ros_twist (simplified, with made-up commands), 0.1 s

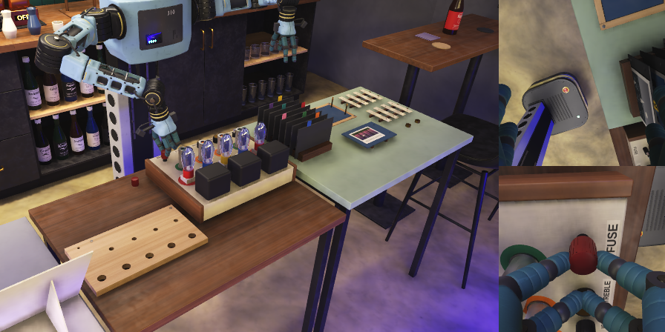R 431 -207 112, 2 22 -97, -99 10 0, 14, tips 18 -14 130, 19 16 131, -19 5 127, -19 -4 127. L 373 399 305, 0 0 -100, 93 -37 0, 112, tips 19 66 131, 19 -66 131, -19 -66 131, -19 66 131. Base. Camera 1570 -1032 952, -57 62 -54, 70 71 7

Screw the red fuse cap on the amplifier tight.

right_twist: {linear: {x: 0.028, y: -0.020, z: 0.003}, angular: {x: -0.01, y: 0.00, z: -2.07}}
right_gripper: {position: 0.000}
right_thumb: {thumb_x: 0.000, thumb_y: 0.000, thumb_z: 0.000}
right_index: {index_x: 0.000, index_y: 0.000, index_z: 0.000}
right_middle: {middle_x: 0.000, middle_y: 0.000, middle_z: 0.000}
right_ring: {ring_x: 0.000, ring_y: 0.000, ring_z: 0.000}
left_twist: {linear: {x: -0.004, y: -0.001, z: 0.001}, angular: {x: 0.00, y: 0.00, z: 0.00}}
left_gripper: {position: 0.112}
left_thumb: {thumb_x: 0.000, thumb_y: 0.000, thumb_z: 0.000}
left_index: {index_x: 0.000, index_y: 0.000, index_z: 0.000}
left_middle: {middle_x: 0.000, middle_y: 0.000, middle_z: 0.000}
left_ring: {ring_x: 0.000, ring_y: 0.000, ring_z: 0.000}
cmd_vel: {linear: {x: 0.000, y: 0.000}, angular: {z: 0.00}}
